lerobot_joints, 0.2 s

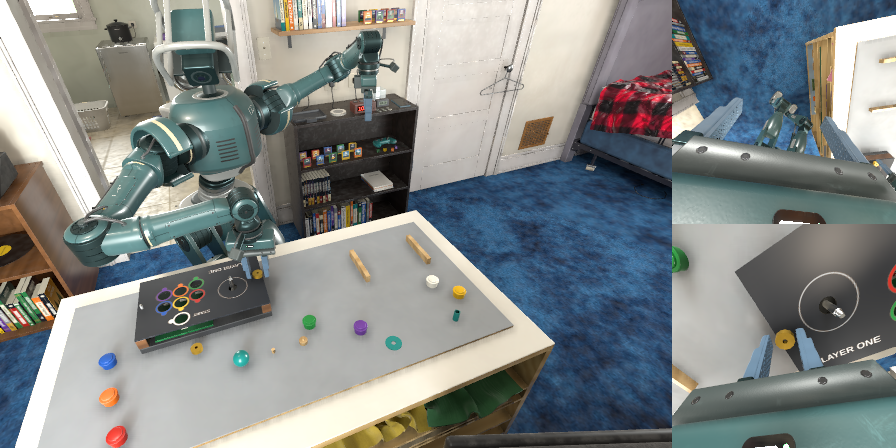R joints 71 64 -73 121 -97 93 108, 383 -262 939, 0 1 -100, -80 -61 -1, 34. L joints 128 69 -97 106 112 -114 71, 371 347 1172, 0 0 -100, 50 -86 0, 110. Torso joints 398. Base. Camera 923 -722 1573, -44 68 -58, 85 53 -2
{"right_j1.pos": 71.2, "right_j2.pos": 64.1, "right_j3.pos": -73.3, "right_j4.pos": 120.6, "right_j5.pos": -96.6, "right_j6.pos": 93.3, "right_j7.pos": 107.9, "right_grip.pos": 31, "left_j1.pos": 128.3, "left_j2.pos": 69.0, "left_j3.pos": -96.7, "left_j4.pos": 106.0, "left_j5.pos": 112.4, "left_j6.pos": -113.6, "left_j7.pos": 71.1, "left_grip.pos": 100, "t1.pos": 398.4, "forward.pos": 0.0, "left.pos": 0.0, "turn_left.pos": 0.0}

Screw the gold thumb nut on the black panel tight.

{"right_j1.pos": 72.0, "right_j2.pos": 64.1, "right_j3.pos": -74.6, "right_j4.pos": 120.6, "right_j5.pos": -96.7, "right_j6.pos": 92.8, "right_j7.pos": 79.0, "right_grip.pos": 31, "left_j1.pos": 128.2, "left_j2.pos": 69.2, "left_j3.pos": -96.7, "left_j4.pos": 106.2, "left_j5.pos": 112.3, "left_j6.pos": -113.4, "left_j7.pos": 71.1, "left_grip.pos": 100, "t1.pos": 400.1, "forward.pos": 0.1, "left.pos": 0.2, "turn_left.pos": 0.0}
